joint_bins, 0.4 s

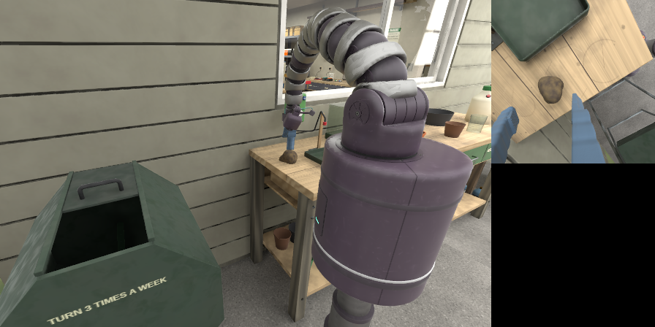R joints 56 23 12 13 -10 18 -86, 239 -600 110, 0 0 -100, -23 97 0, 116. Torso joints 427. Camera 217 581 545, 19 -89 -41, -98 -20 -1

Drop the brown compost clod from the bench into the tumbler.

148 137 116 123 146 127 105 255 127
